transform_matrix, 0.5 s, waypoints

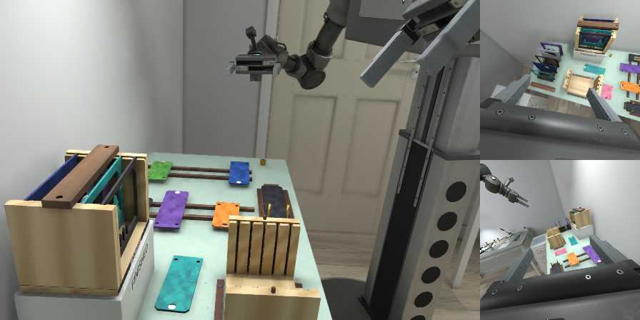R 413 -100 285, 36 93 -7, 93 -36 -8, 110. L 408 508 390, 66 16 -73, -9 -95 -29, 110. Camera 662 876 441, -22 -90 -37, -98 21 6
right matrix: 0.095 0.929 0.357 0.413 0.038 -0.362 0.931 -0.100 0.995 -0.075 -0.070 0.285; gripper: 0.110
left matrix: 0.742 -0.095 0.663 0.408 -0.263 -0.952 0.159 0.508 0.616 -0.292 -0.731 0.390; gripper: 0.110

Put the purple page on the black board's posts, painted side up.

right matrix: 0.095 0.930 0.354 0.413 0.039 -0.359 0.933 -0.100 0.995 -0.075 -0.070 0.161
left matrix: 0.743 -0.094 0.663 0.409 -0.263 -0.952 0.159 0.507 0.616 -0.292 -0.732 0.267
